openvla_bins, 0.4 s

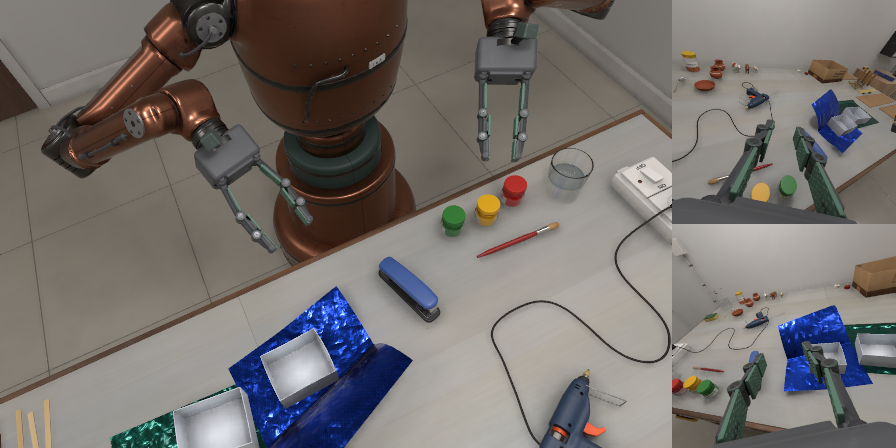R -85 6 854, 63 77 -4, -74 59 -31, 64. L 277 -128 864, -7 99 -9, -98 -5 17, 36. Camera 935, -10 -55 -83

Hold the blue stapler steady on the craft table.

182 127 173 148 117 139 119 84 183 132 152 117 112 0
